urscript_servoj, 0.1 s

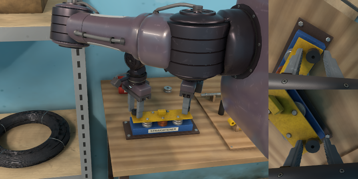R joints 89 2 -114 76 -66 5 -72, 477 30 78, 0 0 -100, 85 -53 -1, 41. L joints 84 43 -104 92 -71 -5 70, 487 220 77, 0 0 -100, 93 37 0, 40. Torso joints 806. Base. Camera -343 430 656, 84 -21 -50, -22 -98 3
servoj([1.5596, 0.0298, -1.9911, 1.3208, -1.1545, 0.0908, -1.2651]) # right
rq_move(161) # right
servoj([1.4580, 0.7581, -1.8211, 1.6055, -1.2447, -0.0946, 1.2224]) # left
rq_move(162) # left
set_torso([0.806])
set_base([0.000, 0.000, 0.0000])

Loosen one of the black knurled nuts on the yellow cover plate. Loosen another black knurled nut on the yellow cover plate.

servoj([1.4935, 0.0500, -1.9017, 1.2962, -1.2228, 0.0149, -0.8360]) # right
servoj([1.5092, 0.7438, -1.8992, 1.6126, -1.2028, -0.0611, 0.7745]) # left
set_torso([0.808])
